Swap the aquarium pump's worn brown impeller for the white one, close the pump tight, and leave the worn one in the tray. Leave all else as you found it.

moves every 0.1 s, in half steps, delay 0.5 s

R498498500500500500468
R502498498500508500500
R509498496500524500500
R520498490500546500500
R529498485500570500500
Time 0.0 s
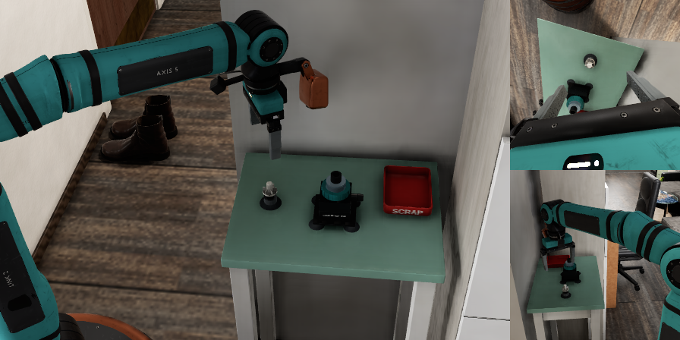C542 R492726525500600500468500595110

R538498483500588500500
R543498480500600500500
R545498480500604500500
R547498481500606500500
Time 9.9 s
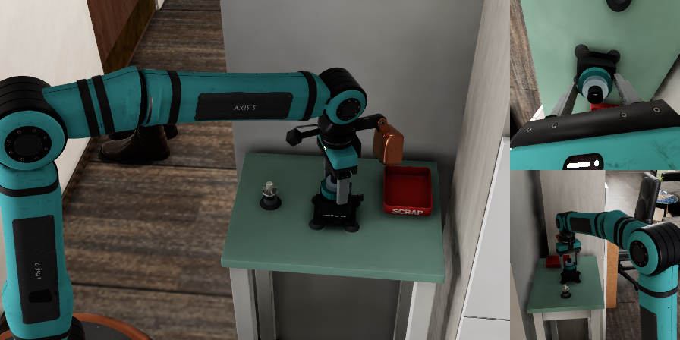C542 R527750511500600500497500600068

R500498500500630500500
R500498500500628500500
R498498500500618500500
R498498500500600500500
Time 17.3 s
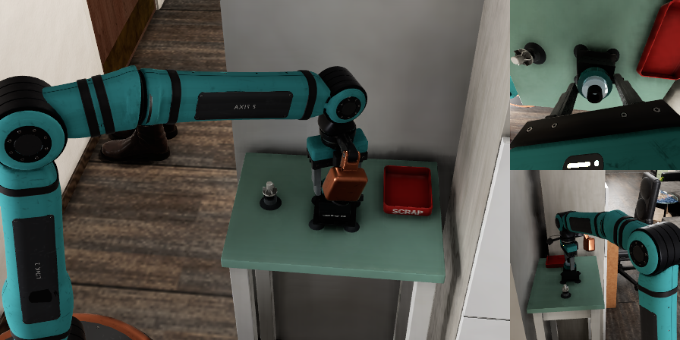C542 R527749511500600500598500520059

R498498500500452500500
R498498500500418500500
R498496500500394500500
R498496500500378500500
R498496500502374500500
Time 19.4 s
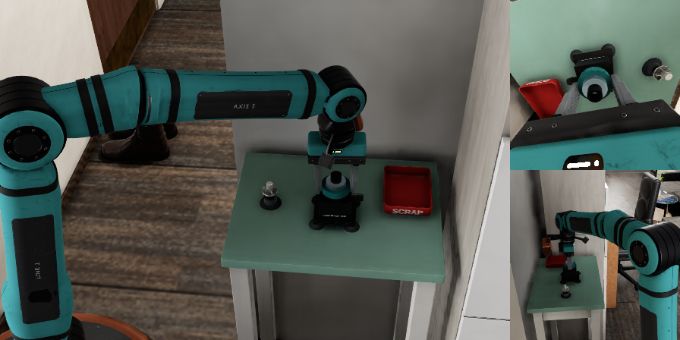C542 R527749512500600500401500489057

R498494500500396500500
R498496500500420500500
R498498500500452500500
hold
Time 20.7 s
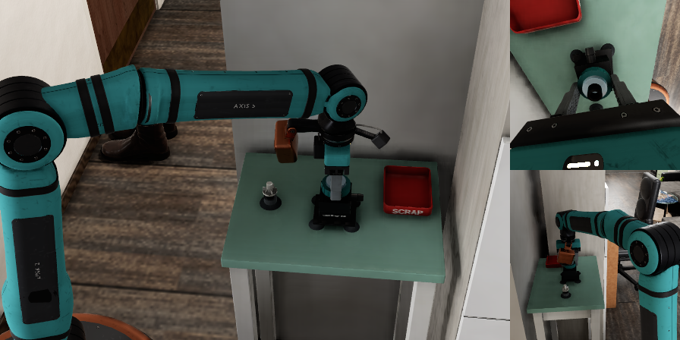C542 R527749511500600500491500400063

R498472500
R498466500
R498468500
R498478500
R498486500
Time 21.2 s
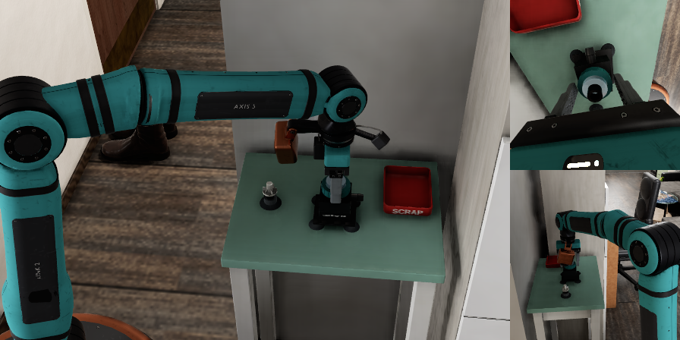C542 R527748511500600500491500400069

hold
hold
R500498500500500500460
R500498500500500500460
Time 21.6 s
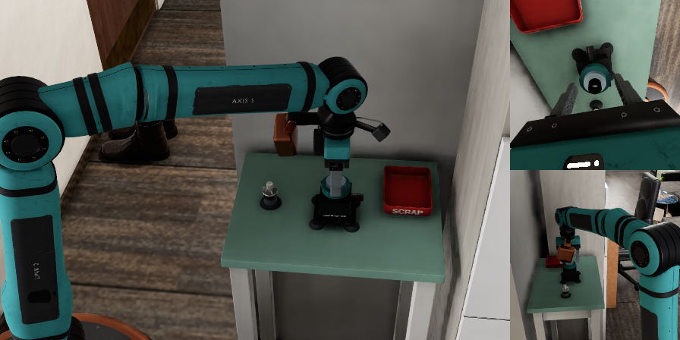C542 R527743512500600500491500400069

R498498500500500500460
hold
hold
R498496498500500500460
R500496498500500500471
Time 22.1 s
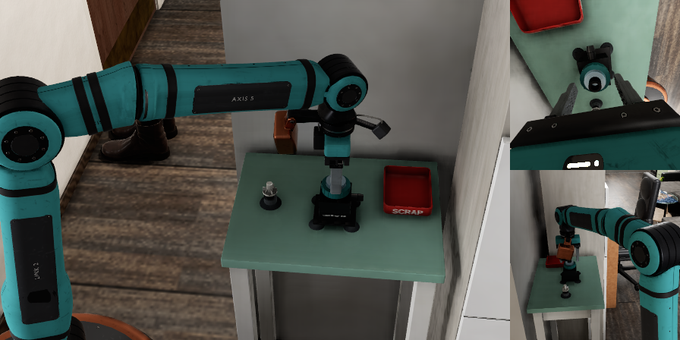C542 R527743512500600500491500400069

hold
R498498500
hold
hold
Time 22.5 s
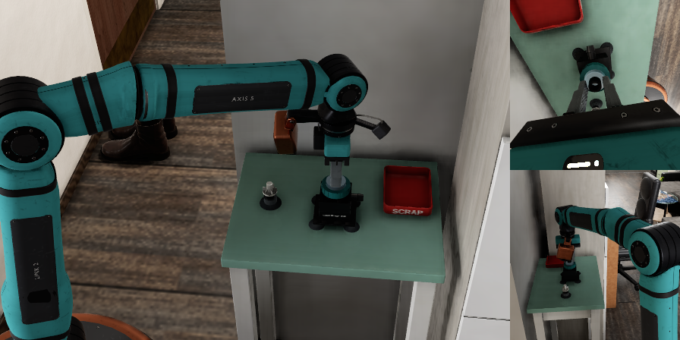C542 R527743512499600500491500400022

R498482500
R498466500
R495446497
R484438489
R461450472
R436474453
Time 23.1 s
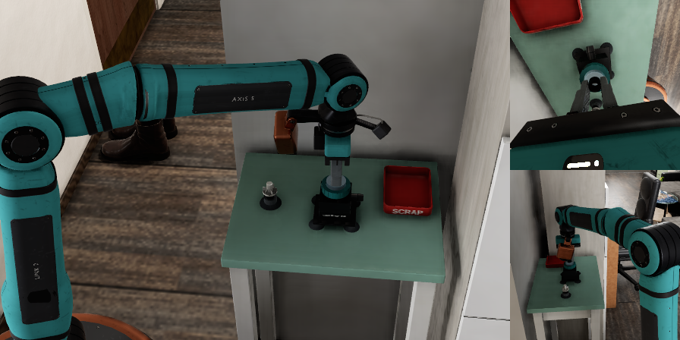C542 R527742511499600500491500400021

R413496436
R406510428
R415534436
R434560452
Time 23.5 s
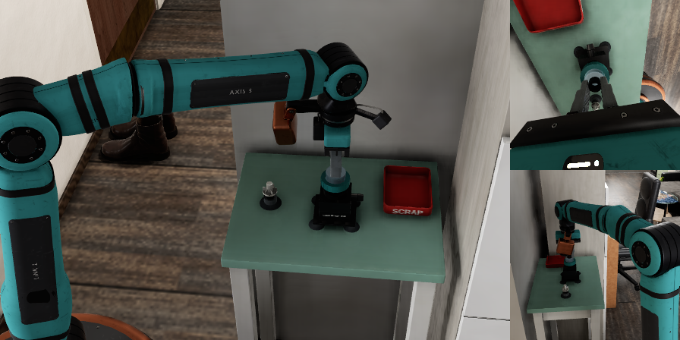C542 R526734510499600500491500400021

R463586472
R482596486
R495590497
R496574499
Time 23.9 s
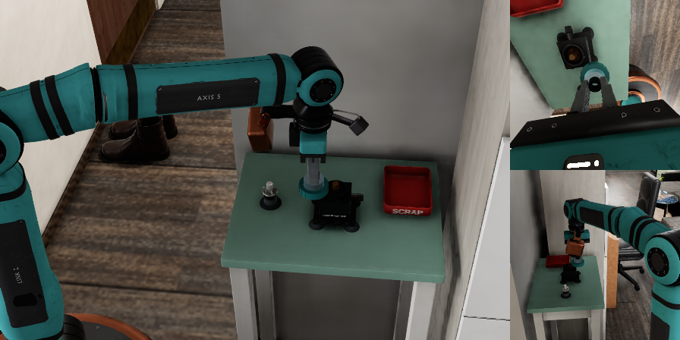C542 R511733499500600500491500400021

R498552500
R498534500
R498516500
hold
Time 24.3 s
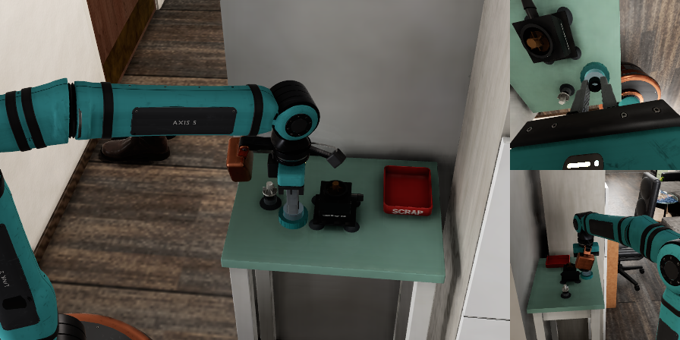C542 R505749494499600500491500400021

hold
hold
R498498500500500500521
hold
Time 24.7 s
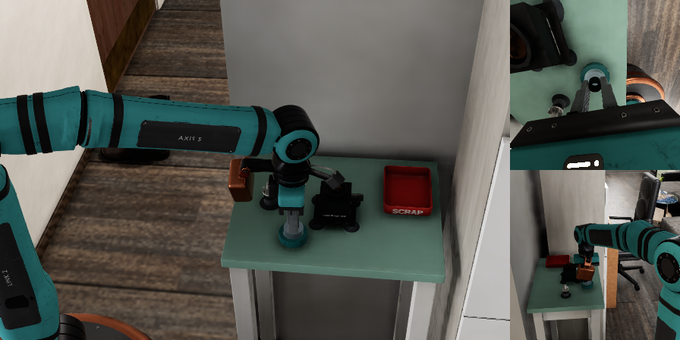C542 R504759494499600500491500400021

hold
hold
R500490500
R500474500
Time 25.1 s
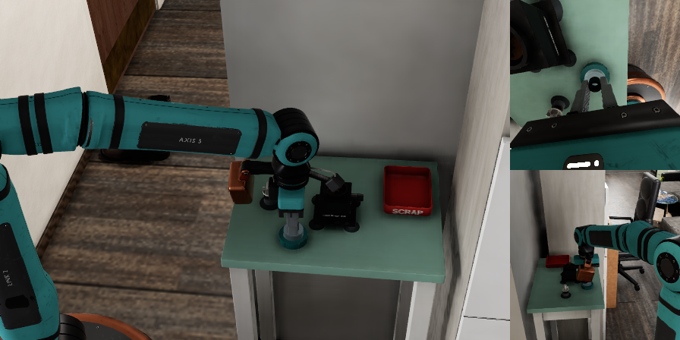C542 R504759494499600500491500400036

R500450502
R503424505
R518414514500500500492
R539420530
R562442547
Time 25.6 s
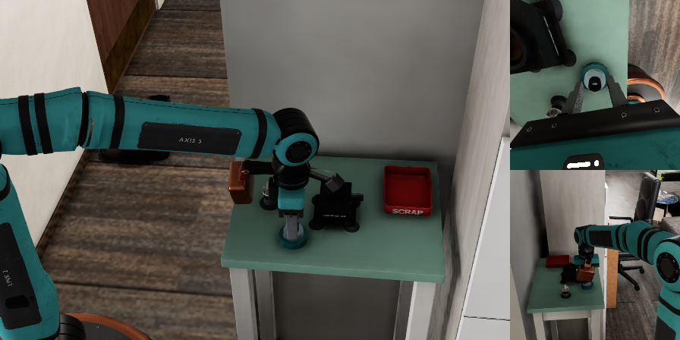C542 R504758494499600500491500400042

R580466561
R585484564
R580498561500500498500
R560512547
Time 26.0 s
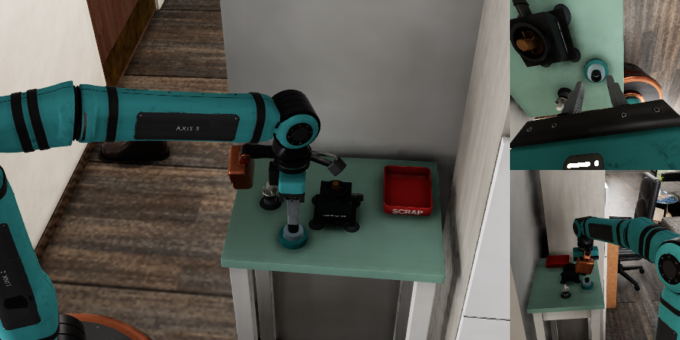C542 R506745496500600500491500400034

R535532527
R516540513
R503536505
R500524502
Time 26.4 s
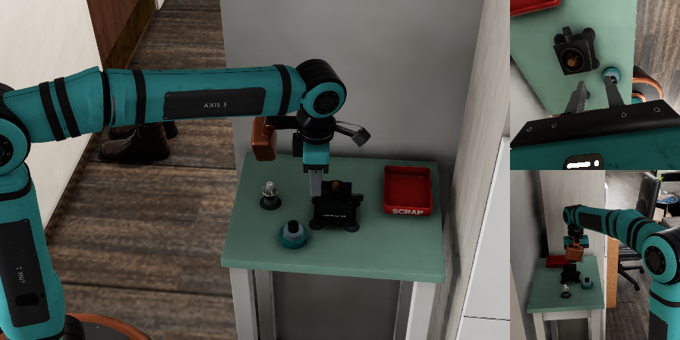C542 R520740506499600500491500400034

R498514500
hold
hold
hold
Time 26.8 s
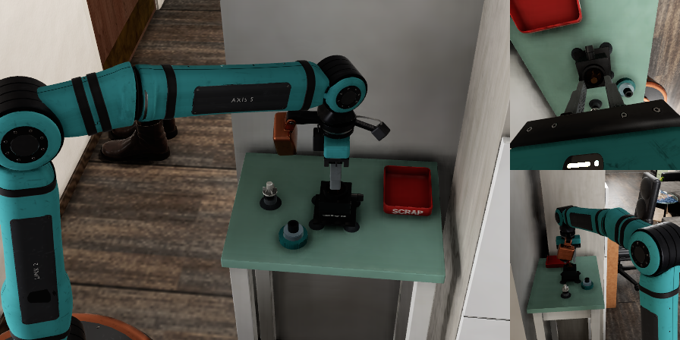C542 R527745511500600500491500400034

R498496500500500500466
hold
hold
hold
